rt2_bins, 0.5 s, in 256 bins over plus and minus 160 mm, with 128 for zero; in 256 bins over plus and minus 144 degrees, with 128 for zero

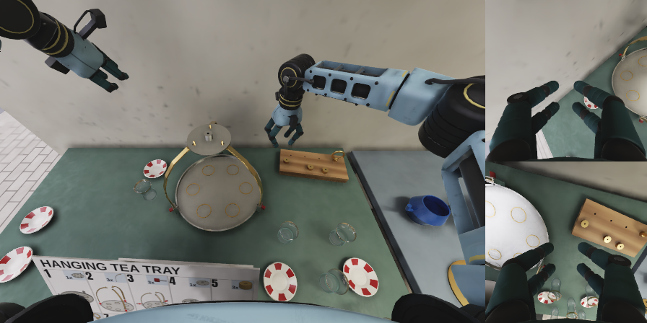R 558 -130 204, -1 -1 -100, 22 -98 1, 34, tips 19 -25 131, 19 25 131, -19 25 131, -19 -25 131. L 579 327 409, 64 0 -77, -54 -71 -45, 21, tips 19 18 131, 19 -18 131, -19 -18 131, -19 18 131. Base. Head 0 52. Camera 129 1 634, 61 0 -79, 0 -100 0

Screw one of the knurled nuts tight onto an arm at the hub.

0 141 93 57 128 128 139 178 128 128 128 128 128 128 128 128 128 128 128 128 128 128 128 128 128 128 208 128 128 128 128 128 128 128 128 128 128 128 128 128 128 128 128 128
